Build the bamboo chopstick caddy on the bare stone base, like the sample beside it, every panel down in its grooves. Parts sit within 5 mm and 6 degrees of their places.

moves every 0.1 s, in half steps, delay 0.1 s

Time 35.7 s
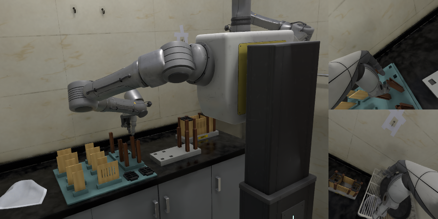C514 R592525667500600500461500592104t509490633i525612635m507613635r489613631e669499594 L449615591500600500552500414015t515471634i516427635m507453580r489457571e424544490

L499542497
L499522496t500497500i500504500
Lt500497500i500504500
Li500504500
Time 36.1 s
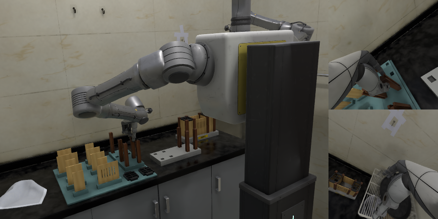C514 R592525667500600500461500592104t509490633i525612635m507613635r489613631e669499594 L449622591500600500552500414009t516467634i516431635m507453580r489457571e425548490

L501498498t500497500i500504500
Lt500497500i500504500
Lt500499500i500502500
L499498497t500494498i501507498m500500499r500500499
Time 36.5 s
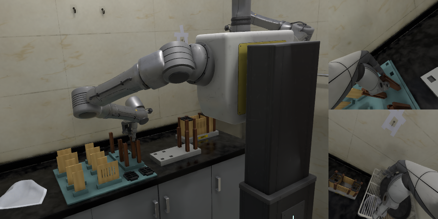C514 R592525667500600500461500592104t509490633i525612635m507613635r489613631e669499594 L449622591500600500552500414006t516466634i517434636m507453580r489457571e425548490

Lt501489497i502512496m500500496r500500497
Lt501487496i502513495
Lt501486496i502514495m500500497r500500497
Lt501486496i502513496m500500497r500500497
Lt501486496m500500497r500500497
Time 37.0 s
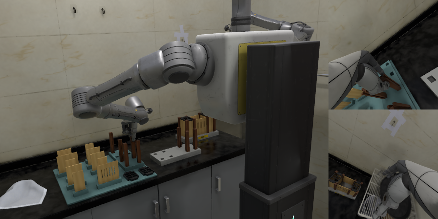C514 R592525667500600500461500592104t509490633i525612635m507613635r489613631e669499594 L449622591500600500552500414004t516465634i517436635m507453576r489457568e425548490

Lt501486496m500500497r500500497
L499486497t501486496m500500497r500499497
L499466497t501486496m500500497r500499497e494476506
L508454501500508500500t501486496m500500497
